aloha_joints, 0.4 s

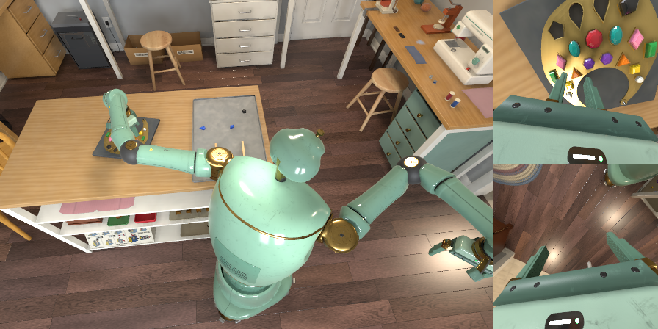R joints 129 13 62 108 15 132 3, 258 -565 193, 0 0 -100, 0 100 0, 110. L joints 96 126 -80 69 134 -114 -21, 118 765 51, 0 0 -100, 5 100 0, 32. Torso joints 147. Base. Camera -243 -139 1009, 45 30 -84, 56 -83 0
[1.682, 2.199, -1.388, 1.211, 2.342, -1.985, -0.375, 0.29, 2.248, 0.221, 1.085, 1.889, 0.266, 2.298, 0.047, 1.00, 0.147, 0.000, 0.000, 0.000]

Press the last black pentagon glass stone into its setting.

[1.601, 2.216, -1.336, 1.451, 2.377, -1.934, -0.170, 0.29, 2.249, 0.221, 1.084, 1.889, 0.265, 2.298, 0.047, 1.00, 0.147, 0.000, 0.000, 0.000]
